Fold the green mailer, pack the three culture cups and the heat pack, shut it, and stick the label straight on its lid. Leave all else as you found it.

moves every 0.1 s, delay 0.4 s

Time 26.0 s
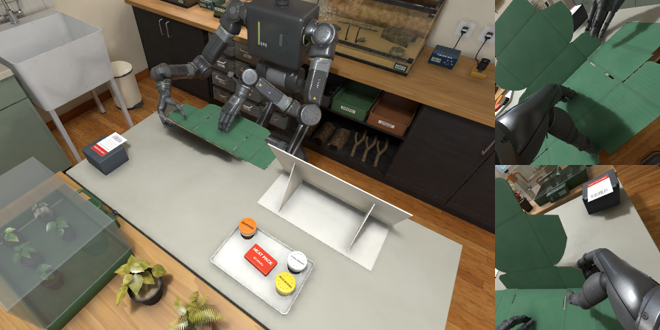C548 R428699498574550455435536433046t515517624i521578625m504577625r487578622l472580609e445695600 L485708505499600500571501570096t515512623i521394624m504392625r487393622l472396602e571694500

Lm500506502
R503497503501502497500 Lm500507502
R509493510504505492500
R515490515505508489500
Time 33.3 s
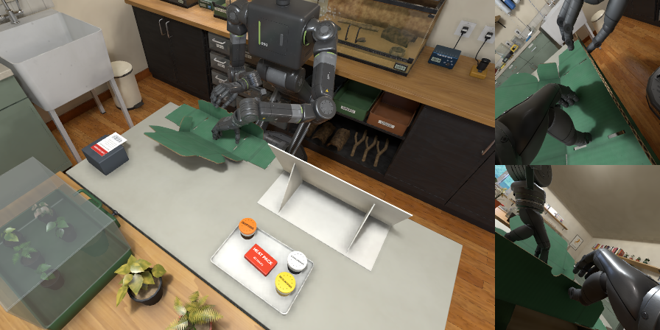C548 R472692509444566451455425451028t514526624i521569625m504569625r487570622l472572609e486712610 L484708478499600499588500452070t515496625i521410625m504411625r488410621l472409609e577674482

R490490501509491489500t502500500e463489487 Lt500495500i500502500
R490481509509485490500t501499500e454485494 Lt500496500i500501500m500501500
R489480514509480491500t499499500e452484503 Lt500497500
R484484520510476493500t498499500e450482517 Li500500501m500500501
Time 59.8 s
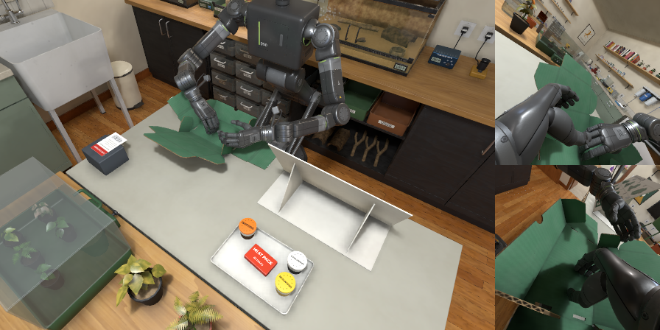C548 R463708497501600499575499433039t516523624i521577626m504576626r488577622l472580609e433678585 L485682464419511557558503582087t514504624i521400623m504405624r488408621l475407607e601693500

Rt500495501 Lt502503496i500497498r500491494l500492491
Rt500494501
Rt500493501m500502500
Rt499492501
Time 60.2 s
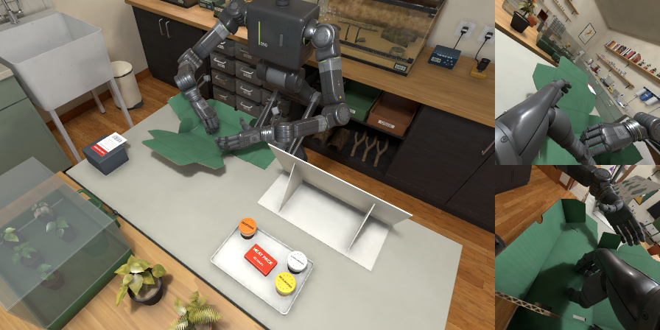C548 R463708496501600499575499433039t516522623i521577625m504576625r488577622l472580609e433678585 L485683465419511558558502581096t514535608i521371607m504374611r488372606l469378587e601693500

Rt499491501 L499504500502500500500
Rt499490501 L498511499506500500500
Rt499489502i501503501 L497516500509499500500
Rt499489501 L497515500508499500500
Rt499490501 L499512502505500500500
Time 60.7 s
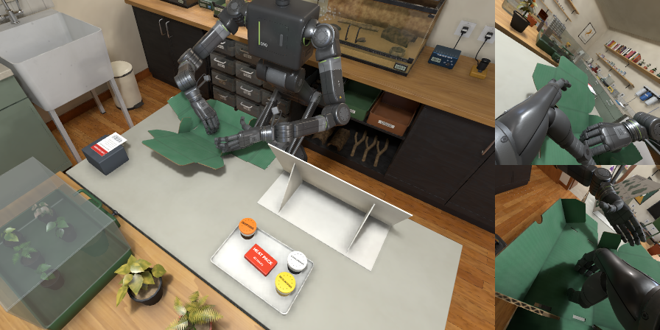C548 R463708496501600499575499433040t516522624i521576625m504577625r488577622l472580609e433678584 L485683465419511558558501581096t516536606i521370607m504370608r488369604l469375584e601693500

Rt499491500i500504500 L502510504
Rt499492500 L504506507
L506501510
L507496512
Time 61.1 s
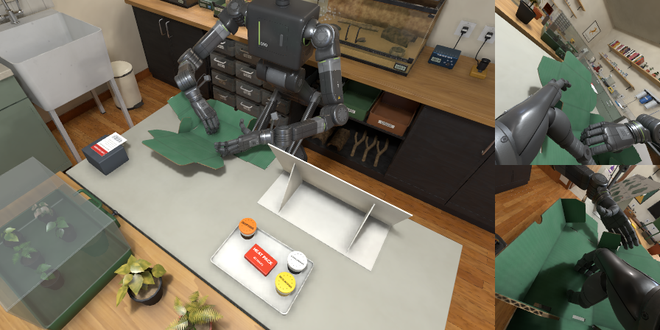C548 R463708496500600500575500433044t515518625i521576626m504578625r488577622l472580609e433678584 L484687464419506558557494582096t516536606i521370607m504370608r488369604l469375584e599695502

Rt500496500 L508491514
Rt500498500m500499500 L509490516r498502502
L510491517e520494501
Rt500500501 L510494517501500500500r497503503e519495502
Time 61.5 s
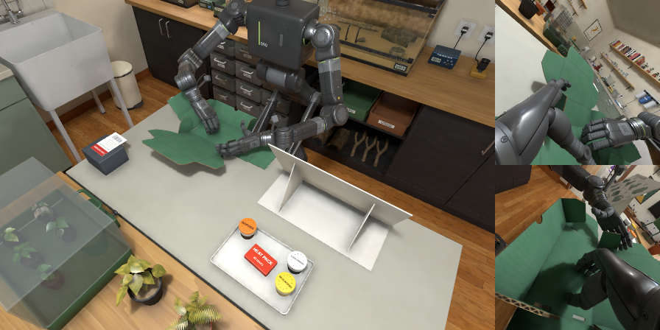C548 R463708496500600500575500433050t515513624i521577625m504578625r488577622l472580609e433678584 L486690467419505558558493581096t516536606i521370607m504370608r489368603l469375584e602696504

Rt500501501 L510498517
Rt500502501 L510500517r496503502
Rt500502500 L510502517r495503502
Rt500503500 L510505517r494504502
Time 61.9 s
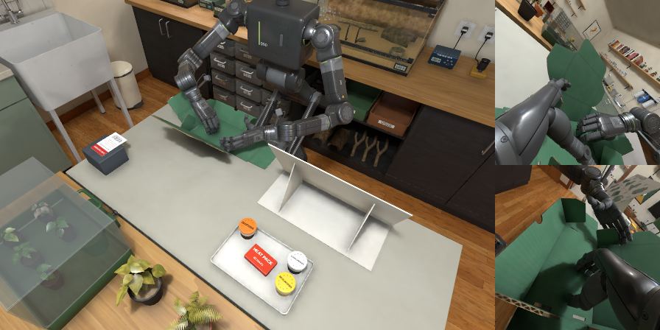C548 R463708496500600500575500433051t515512624i521577625m504578625r488577622l472580609e433678584 L489686473419505558558494581096t516536606i521370607m504370608r490367603l469375584e609695505

Rt501503500 L510509518
Rt501504500 L510511514502503499500r493502502
L510512507501507500500
Rt501504500 L510513500498512503500
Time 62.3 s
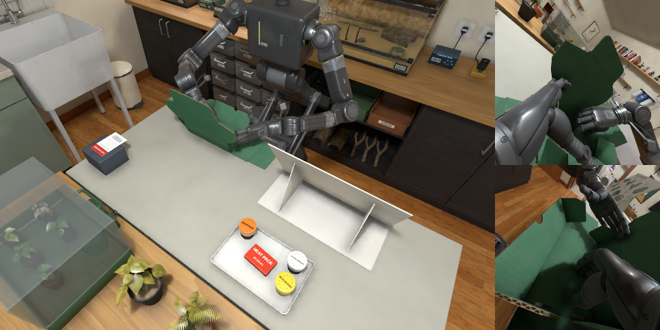C548 R462708497499600500575500433049t514513625i521578625m504577625r488577622l472580609e433678584 L494685479419505558558495582096t516536606i521370607m504370608r491369604l469375584e615694508

Rt501505499i500501501 L510515496494516505500
L508517496488514507500r488502502
Rt502506499 L504521498481507507500r487503502
L501524501477502507500r489502502
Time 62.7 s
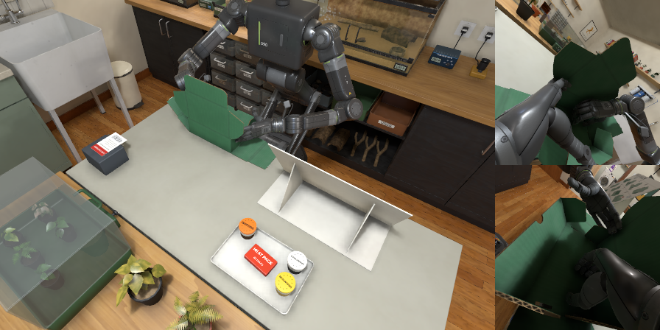C548 R462708497499600500574500433049t514514625i521579625m504577625r488577622l472580609e433678584 L498687483422506562562498579096t516537606i521370607m505370608r493369604l469375584e616696512

Ri500501500 L499524502477499505500r488502501
L496520503484495503500
L493513505494489501500r487504502
L492507506503487500500
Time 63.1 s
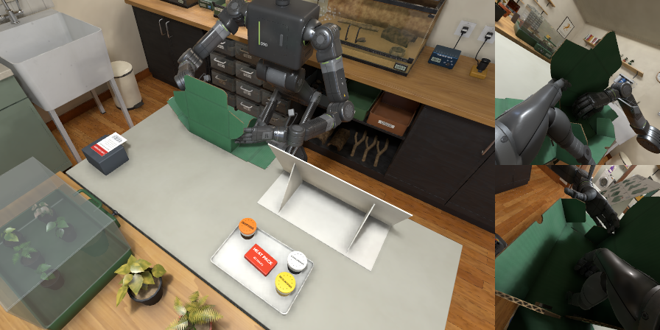C548 R462708497500600499575499433046t515517624i521578626m504577625r488577622l472580609e433678585 L501692483430513570571523567096t516537606i521370607m505370608r491369604l469375584e609702516

Rt501502501 L493504503507489500500r487506504
Rt501501501i501500501 L495500499512494499500
Ri501500501 L493496498517497497500
L492493496520499496500r487506504
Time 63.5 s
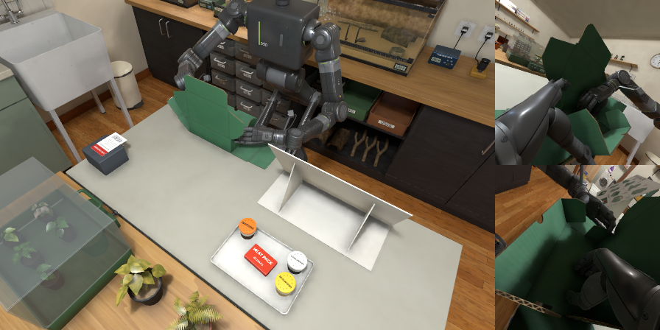C548 R462708497500600499575499433045t515517624i521578625m504577625r488577622l472580609e433678585 L500697484425523562565541564096t516537606i521370607m504370608r490367603l469375584e607705522

L492494493520500497500t505499501i500501501m500500501r489505504l500501501e505493485
L493498493517500498500t505500501i500503503m500502503r496506506l501504505
L494501495513500498500t505495504i500503502m500502501r498506505
L495504497i500503502m500502501l501504504
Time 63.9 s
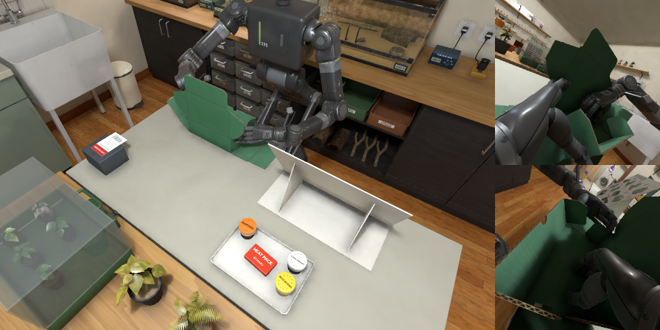C548 R463708497500600500574500433046t515516625i521577626m504577625r488577622l472580609e433678584 L498694484420517557559534573096t510536606i521370607m504370608r489369604l469375584e609705523

Lt504494504i500502501r495505504l501502503
Ri500501500 L497504499t504495504
L497503499
Rt501502499 L497503498504499499500i500501500m499501500
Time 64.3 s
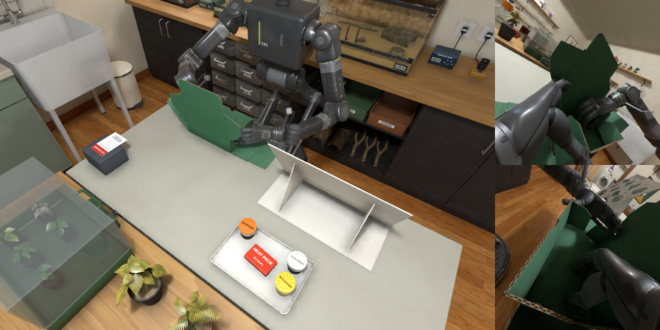C548 R463708497500600499574500433045t515517625i521577626m504577625r488577622l472580609e433678584 L497692481420509560560524576096t511536606i521372609m505371610r492372607l470378587e608704520

L497504497t503497503i500501501m499501501l500501501
Ri500501500 L498504497503500499500i500501501
L498503496t502497502i500501501r494503502
L498503496t502497502i500502501m499502501r494504503l500501501
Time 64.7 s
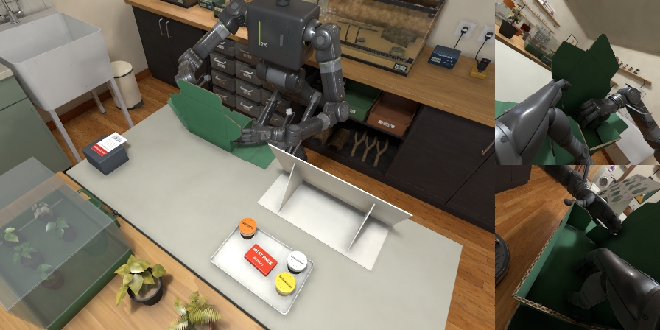C548 R463708497500600500574500433045t515517625i521577626m504577625r488577622l472580609e433678584 L497691481421508560560522577096t512533609i521374610m505372610r494374609l471381590e608703520

L499503495502500499500i500502501
L499504496502501499500t501497502
Rt501501500m500501500 L499504496
Rt501501501
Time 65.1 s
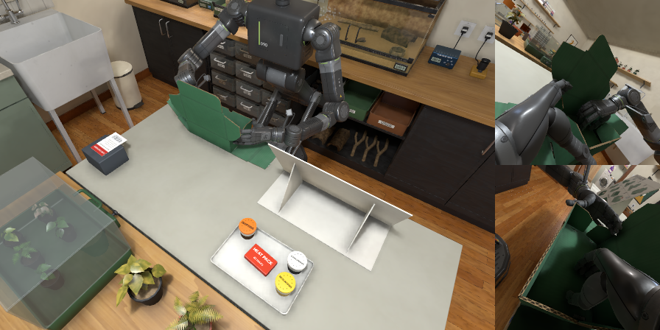C548 R462708497500600499574499433045t515517624i521578625m504577625r488577622l472580609e433678585 L497691480421508560560522577096t514531611i521376611m505373611r494376610l471381591e607703519

hold
Rt501500501
hold
L499504499502499499500
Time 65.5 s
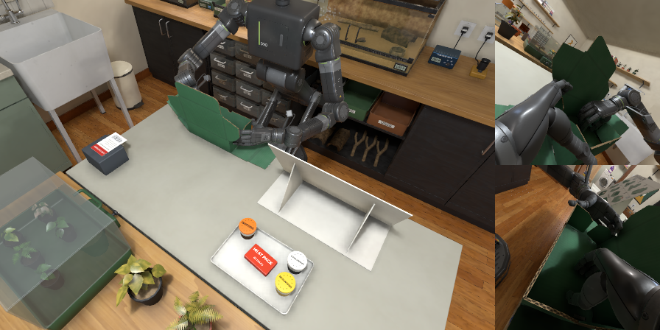C548 R462708497500600499575499433045t515517624i521578625m504577625r488577622l472580609e433678585 L497691479421507561561523576096t515529612i521377612m505374611r494377611l471382591e607703518

Ri501500500
L498504499
L498503499503499499500
Rt501499501i500500501 L498503500
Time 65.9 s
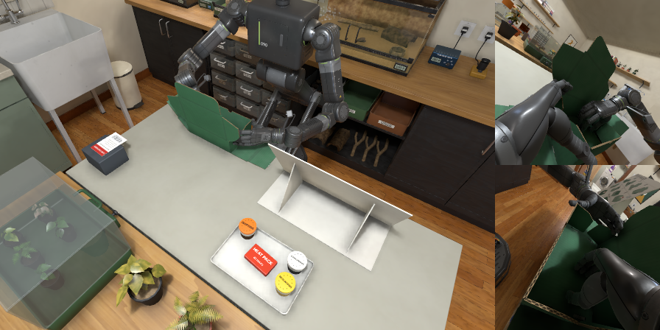C548 R462708497500600500575500433046t515517624i521578625m504578625r488577622l472580609e433678584 L497691478421507561561523576096t515529612i521377612m505374611r494377611l471382591e607703519

L498504500
hold
Rt500499500
L498504500502499498500
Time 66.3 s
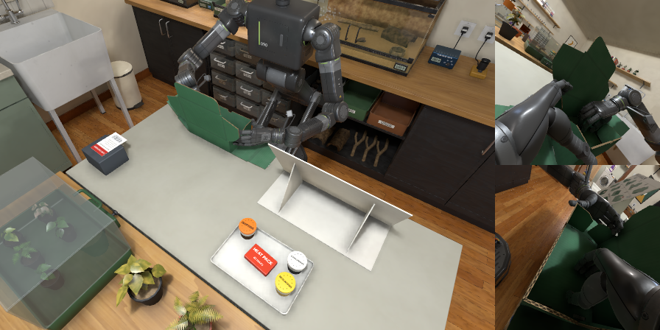C548 R462708497499600500574500433046t515517624i521578625m504578625r488577622l472580609e433678584 L497691478420507560560523577096t515529612i521377612m505374611r493377611l471382591e607704519

hold
hold
hold
Rt500499500 L498504499
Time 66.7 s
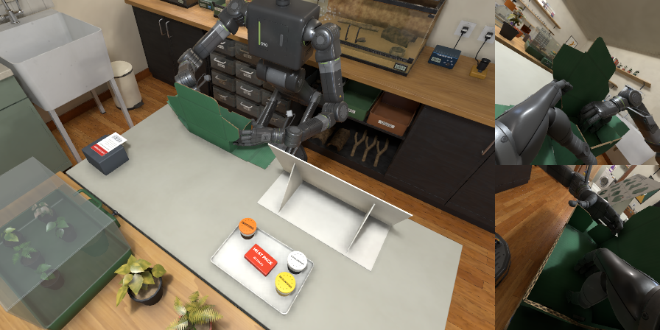C548 R463708497500600500575500433046t515516625i521577626m504578625r488577622l472580609e433678584 L497691478420507560560523577096t515529612i521377612m505374611r493377611l471382591e607704519

Ri500501500 L499504499
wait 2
Ri501501500
Rt501499500
Ri501501500
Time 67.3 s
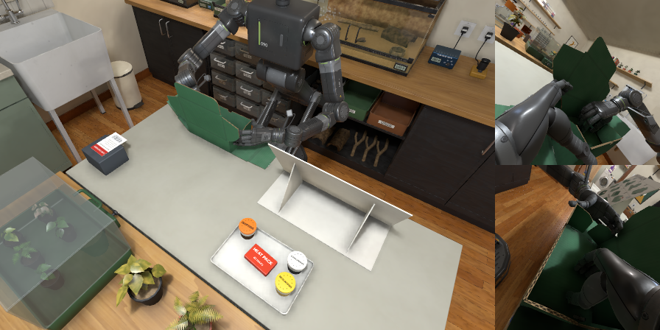C548 R463708497500600500574500433046t515516624i521577625m504578625r488577622l472580609e433678584 L497691478420508559559523577096t515529612i521377612m505374611r493377611l471382591e607703519

hold
Rt500499500i500501500
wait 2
Rm500499501 L499504500
Rm500500501 L500504501
R498507502t500504500i500498500m500499500
R498504502t500510499i500496500m500498500r500499500l500498500
R498495501t501518497i500492499m500496499 L499504500
R498483500t502526494i500486498m500493499r500497500l500497500
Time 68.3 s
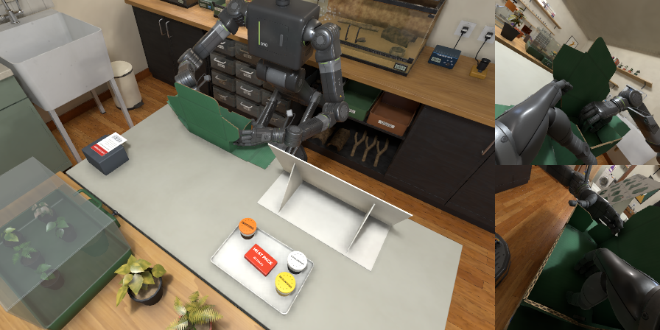C548 R463708497500600500575500433046t515516624i521577625m504577625r488577622l472580609e433678584 L497691478420508559559523577096t515529612i521377612m505374611r493377611l471382591e607704519

R498469500499501499500t502523493i499485497m500491498
R498461503497501497500t499489503i500502501m500500501l501498500
R496455509494503493500m500501501r500497500l501498500
R494455514491505490500t498483505i501507502m500501501r500496500l500496500
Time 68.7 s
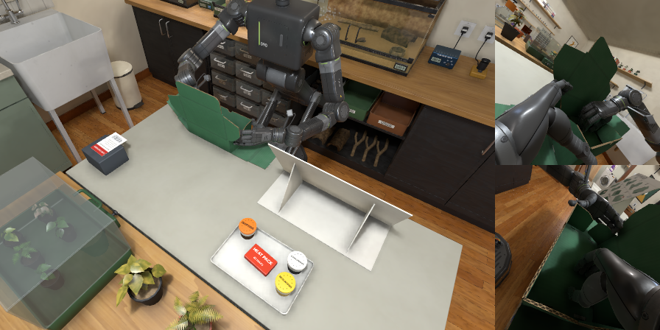C548 R462706497500600501575501433024t516533622i521570624m504574624r488576622l472578609e433677584 L497691479420508559559523577096t515529612i521377612m505374611r494377611l471382591e608704520

R493463519489506488500i500501501
R493474524487506487500t500501500l500498500
R495487537485506488500t500503500m500501500r500498500l500498500
R498495550484506490500t501509498i500497499m500499500r500497500l500497500
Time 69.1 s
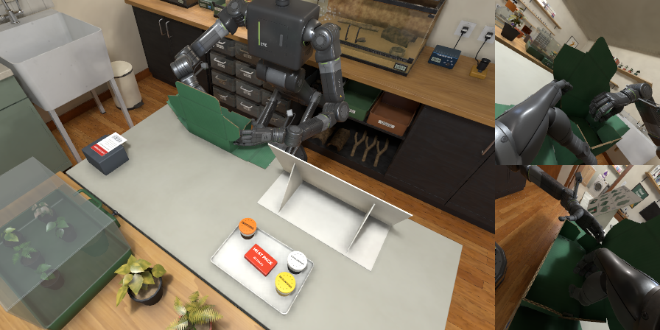C548 R461690499507600493572490431032t515524624i521571625m504572625r488573622l473575609e429674587 L497691479420508559559523577096t515529612i521377612m505374611r493377611l471382591e608704520

R500500560483505492500t500501500i500497500m500497501
R501500561483504493500t500506499i500495499m500498500r500497500l500497500e510502594
R499501556484504494500t500498501i500500501m500499500e513491590
R497501549485503494500t500500501i500499500m500499500
